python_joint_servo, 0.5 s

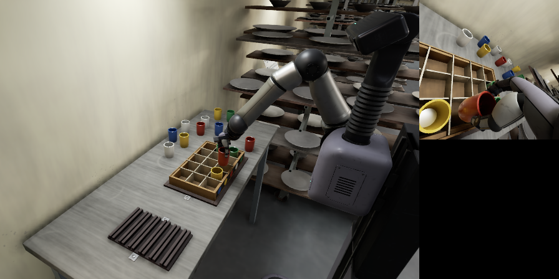R joints 153 -14 14 116 -61 -32 115, 479 -109 130, -1 -1 -100, 71 -70 0, 41, tips 13 9 104, 20 62 105, 6 63 105, -9 36 47. Torso joints 770. Base. Camera 145 703 696, 38 -77 -50, -89 -46 4
arm.servo_j([2.671, -0.236, 0.240, 2.027, -1.056, -0.562, 2.013])
arm.gripper.move(0.041)
arm.move_thumb(0.013, 0.009, 0.104)
arm.move_index(0.020, 0.062, 0.105)
arm.move_middle(0.006, 0.063, 0.105)
arm.move_ring(-0.009, 0.036, 0.047)
torso.move(0.770)
base.move(0.000, 0.000, 0.000)

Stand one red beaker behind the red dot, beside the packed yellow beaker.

arm.servo_j([2.463, -0.238, 0.235, 1.994, -1.345, -0.565, 2.322])
arm.gripper.move(0.026)
arm.move_thumb(0.013, 0.022, 0.103)
arm.move_index(0.019, 0.057, 0.104)
arm.move_middle(0.006, 0.056, 0.103)
arm.move_ring(-0.008, 0.036, 0.046)
